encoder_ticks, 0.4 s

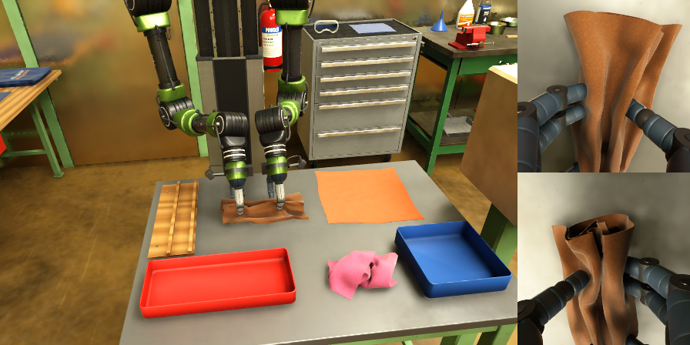R joints -39 7 102 -20 -73 -150, 474 56 880, 0 0 -100, -99 -16 -1, 29, tips 0 -23 145, 12 22 146, -12 24 146. L joints -13 -9 119 -16 -73 -157, 454 167 881, 1 0 -100, 98 19 1, 32, tips 0 25 145, 12 -23 146, -12 -25 146. Torso joints 658. Base. Camera 1353 162 1560, -84 -4 -54, -3 100 -4
1600,2123,3207,1826,1218,338,29,0,-23,145,12,22,146,-12,24,146,1904,1940,3405,1867,1222,266,32,0,25,145,12,-23,146,-12,-25,146,658,0,0,2048

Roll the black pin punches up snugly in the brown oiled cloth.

1600,2125,3201,1825,1219,339,7,0,-5,139,12,7,142,-12,9,142,1906,1942,3404,1869,1219,264,17,0,21,144,12,-20,145,-12,-21,146,657,0,0,2048
